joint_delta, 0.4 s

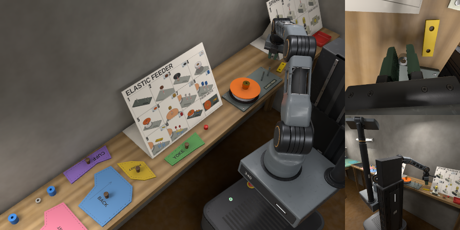R joints 131 43 73 -4 54 21, -338 -434 864, -15 -8 -99, -49 87 0, 16. Torso joints 398. Base. Camera 826 333 1906, -39 -53 -75, -81 58 0

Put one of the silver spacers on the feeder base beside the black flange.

R491420599530479333484 B500500500
